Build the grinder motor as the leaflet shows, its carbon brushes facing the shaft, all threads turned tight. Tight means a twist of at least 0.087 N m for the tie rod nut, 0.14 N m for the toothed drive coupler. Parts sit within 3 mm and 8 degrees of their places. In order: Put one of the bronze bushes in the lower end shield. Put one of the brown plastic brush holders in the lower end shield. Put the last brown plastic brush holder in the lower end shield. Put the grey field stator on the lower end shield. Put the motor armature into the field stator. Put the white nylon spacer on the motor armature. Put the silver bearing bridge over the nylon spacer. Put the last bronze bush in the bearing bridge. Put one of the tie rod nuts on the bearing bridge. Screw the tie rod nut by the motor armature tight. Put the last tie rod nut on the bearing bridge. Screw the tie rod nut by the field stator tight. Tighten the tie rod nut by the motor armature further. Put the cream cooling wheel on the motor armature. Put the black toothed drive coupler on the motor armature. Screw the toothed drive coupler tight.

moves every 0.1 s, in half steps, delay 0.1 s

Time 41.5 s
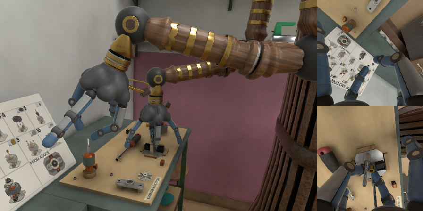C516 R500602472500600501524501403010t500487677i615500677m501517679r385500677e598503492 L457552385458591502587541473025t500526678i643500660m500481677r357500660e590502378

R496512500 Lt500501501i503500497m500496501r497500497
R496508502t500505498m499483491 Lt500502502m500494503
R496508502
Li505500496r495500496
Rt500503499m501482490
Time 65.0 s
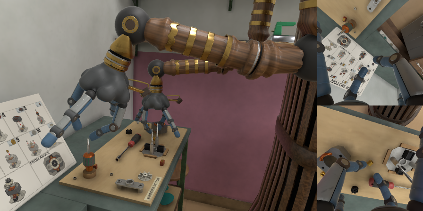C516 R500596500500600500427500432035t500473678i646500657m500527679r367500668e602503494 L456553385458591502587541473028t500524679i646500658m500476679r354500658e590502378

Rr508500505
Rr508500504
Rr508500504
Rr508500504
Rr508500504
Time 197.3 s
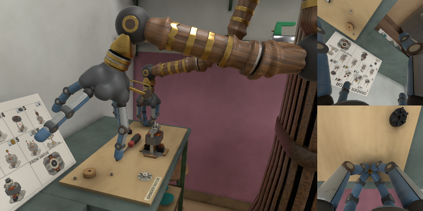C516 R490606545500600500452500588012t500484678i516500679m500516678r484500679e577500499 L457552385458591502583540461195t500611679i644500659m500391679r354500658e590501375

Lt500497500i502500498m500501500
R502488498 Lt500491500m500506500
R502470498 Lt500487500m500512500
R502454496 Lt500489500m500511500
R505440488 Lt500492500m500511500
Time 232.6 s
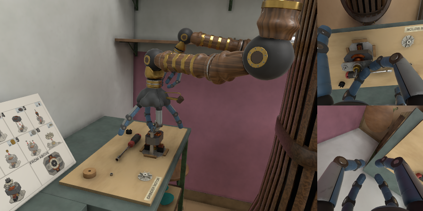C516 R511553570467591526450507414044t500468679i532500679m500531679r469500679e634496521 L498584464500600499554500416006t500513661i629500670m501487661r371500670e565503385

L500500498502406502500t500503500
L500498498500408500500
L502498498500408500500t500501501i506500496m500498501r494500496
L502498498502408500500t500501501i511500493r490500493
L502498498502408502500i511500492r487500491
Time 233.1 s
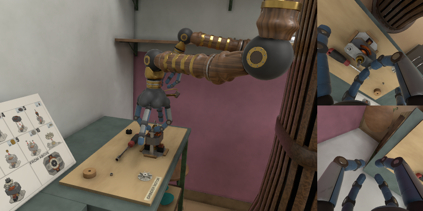C516 R511553570467591526450507414044t500468679i532500679m500531679r469500679e634496521 L498584464500600500599500489012t500516662i634500666m500484662r366500666e566503385

L500498496502408500500i510500493m500499501r489500493
L500498496502408500500i507500494r494500496
L502498498500406500500r497500497
L502500498500428500500i502500498r499500499
L500500498500466500500
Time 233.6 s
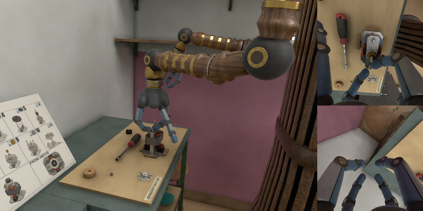C516 R511553570467591526450507414044t500468679i532500679m500531679r469500679e634496521 L498584464500600500575501566013t500517662i641500662m500483663r356500659e566503385

Lr499500499
hold
hold
Lt500496500i502500498m500505500
Lr499500500
Lt500500501m500501499
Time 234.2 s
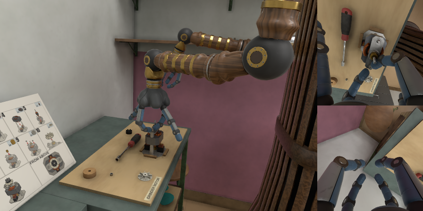C516 R511553570467591526450507414044t500468679i532500679m500531679r469500679e634496521 L497584464500600500573501568007t500514663i643500660m500487663r354500657e565503385

Lt500499499i501500499m500503498r502500502
L502498496500522500500t500497497i498500501m500505496r507500506
L502498496500558500500t500495496i494500505m500507495r507500506
L502500498500582500500t500497498i493500505m500504497r508500506
L502500498500590500500t500498499i497500502m500503498r508500506
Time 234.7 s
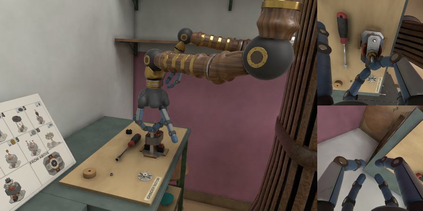C516 R511553570467591526450507414044t500468679i532500679m500531679r469500679e634496521 L497584464499600500589501545005t500513661i636500666m500489661r360500663e566503385

L502500498500592500500r508500506
L502500496500592500500t500497498i502500499m500505497r508500505
L502500496500592500500i502500499r508500505
L502500496500590500500i501500499m499506496r508500504
L502500498500590500500t500497498i498500501r508500505
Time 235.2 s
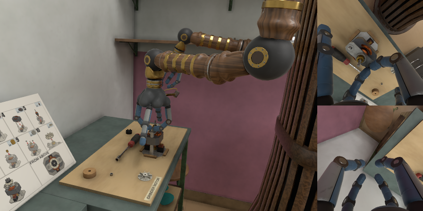C516 R511553570467591526450507414044t500468679i532500679m500531679r469500679e634496521 L498584464499600500592501460004t500513661i632500669m501488661r372500671e566503384

L502500496498592500500r508500504
L500500496498592500500i501500499r507500504
L500500496500590500500
L500500496500570500500r504500501
L500500496500532500500r502500500
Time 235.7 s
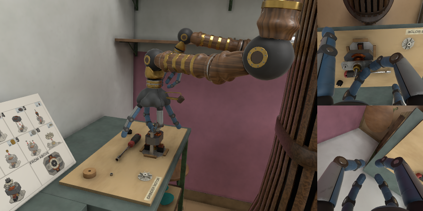C516 R511553570467591526450507414044t500468679i532500679m500531679r469500679e634496521 L498584464499600500530500405004t500512661i624500674m501488661r382500677e566503385

Li505500497r501500500
L500500496500500500500
hold
hold
L502500496500492500500t500498499
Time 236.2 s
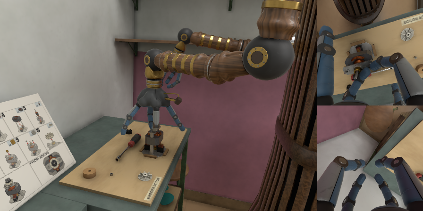C516 R511553570467591526450507414044t500468679i532500679m500531679r469500679e634496521 L498584464500600500522500402004t500512661i629500671m501488661r384500677e566503385

L502500496500480500500t500499500m499502499
L500500496500452500500t500501500i499500501m500499500
L500500496500422500500t500502500
L502500496500408502500t500503500m500498500
L502500498502406502500m500498500
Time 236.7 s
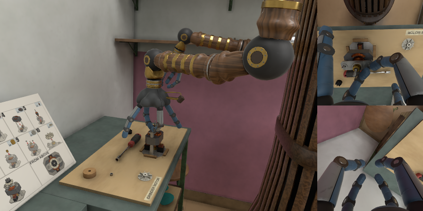C516 R511553570467591526450507414044t500468679i532500679m500531679r469500679e634496521 L497584463500600500561500421007t500514661i628500672m501487661r384500677e566503385

L502500498502406500500
L500498498502406500500i503500498m499498500r496500498
L500498498500408500500t500501501i510500493m499498501r485500492
L502498498500408500500t500502501m499498501r480500488
L502498498502408500500i508500494r480500488
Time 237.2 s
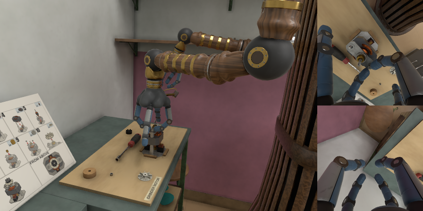C516 R511553570467591526450507414044t500468679i532500679m500531679r469500679e634496521 L498584464499600499600501507012t500516662i635500667m500484662r371500670e566503385

L500498498502408500500t500501501i506500495m500499501r485500489
L500500496502408500500i506500495m500499501r491500493
L502500496500428500500r496500496
L502498498500466500500i505500496r497500497
Li505500496
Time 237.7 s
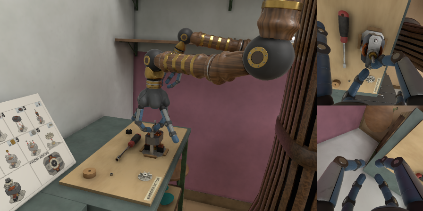C516 R511553570467591526450507414044t500468679i532500679m500531679r469500679e634496521 L498584463500600500573500568014t500517663i641500662m500483663r359500662e566503385

hold
Li502500498r494500494
Lt500495500i502500498m500505500
hold
Lt500499499m500502499
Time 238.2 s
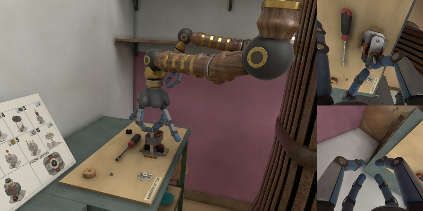C516 R511553570467591526450507414044t500468679i532500679m500531679r469500679e634496521 L497584464500600500573500568007t500514663i643500660m500486663r360500663e566503385

Lt500498498i501500499m500504497r496500496
L502500496500520500500t500497497i496500503m500505496r501500500
L502500496500558500500t500496498i494500505m500505497r503500502
L502500498500584500500t500497499m500503499
L500500498500590500500
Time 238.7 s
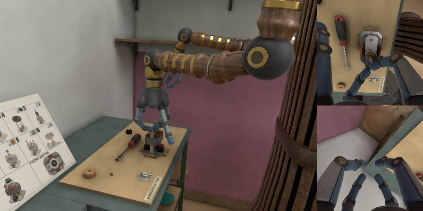C516 R511553570467591526450507414044t500468679i532500679m500531679r469500679e634496521 L498584464500600500593500536004t500512662i636500666m500488661r368500669e566503385

L500500496500590500500t500498499m500503498r496500497
L500500496500592500500
L500502498500592500500
L502500498500590500500
L502500496500590500500
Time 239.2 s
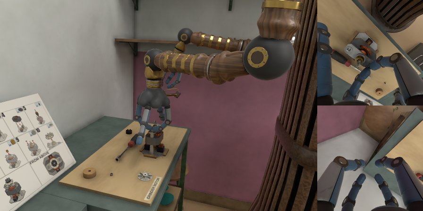C516 R511553570467591526450507414044t500468679i532500679m500531679r469500679e634496521 L498584464500600500588501452004t500512662i636500666m500488661r367500668e566503385

L500500496500590500500
L500500498498592500500
L502500498498592500500
L502500496500570500500
L500500496500532500500
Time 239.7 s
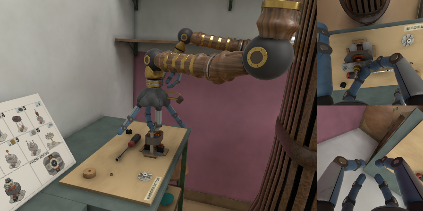C516 R511553570467591526450507414044t500468679i532500679m500531679r469500679e634496521 L498584464500600500525500403004t500512662i636500666m500488661r367500668e566503385

hold
Lm499504498
hold
L502500498502496500500t500499499i501500500m499502499r498500499
L502500498502492500500t500500499i501500500m500500499r499500500
L502500496500470500500t500501500m500499500
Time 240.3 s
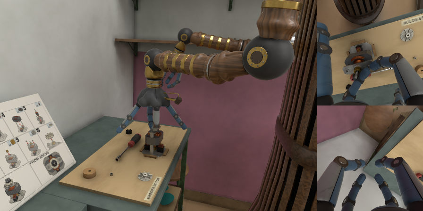C516 R511553570467591526450507414044t500468679i532500679m500531679r469500679e634496521 L498584464500600500525500403004t500512661i636500666m501488661r366500668e566503385

L502500496500436500500t500502500m500498500
L500500498500414502500t500503500i499500501m500497500
L500500498500408502500t500503500m500497500
L502498498502406500500i501500499r497500498
L502498498502406500500t500502501i506500495m499498501r492500494
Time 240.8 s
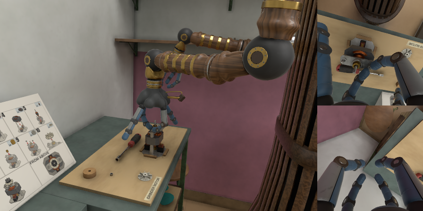C516 R511553570467591526450507414044t500468679i532500679m500531679r469500679e634496521 L497584464499600499580500440011t500515661i636500666m501485661r367500669e566503385

L500500498502408500500i508500493r493500495
L500500498500408500500t500501501i507500494m499499501r494500495
L502498496500408500500i505500496r495500495
L502498496502408500500r495500496
L502498498502408500500r492500493
